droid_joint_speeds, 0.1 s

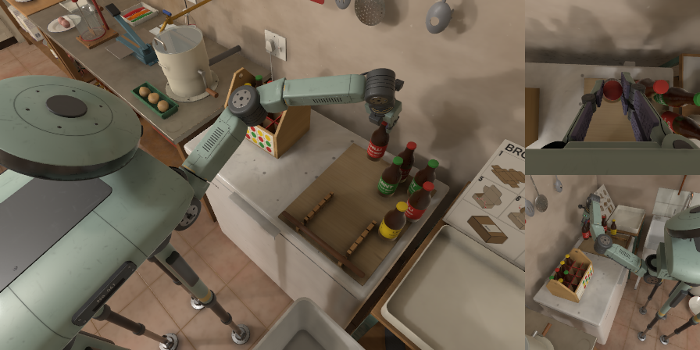R joints 1 114 83 68 97 91 -62, 806 -379 227, 49 -6 -87, -13 -99 0, 27. Torso joints 618. Base. Camera 42 -525 945, 44 40 -81, 58 -81 -8

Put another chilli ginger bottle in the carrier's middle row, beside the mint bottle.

[-0.57, 0.00, -0.48, 0.70, -0.06, 0.30, -0.14, 1.00, 0.001, 0.000, 0.000, 0.00]
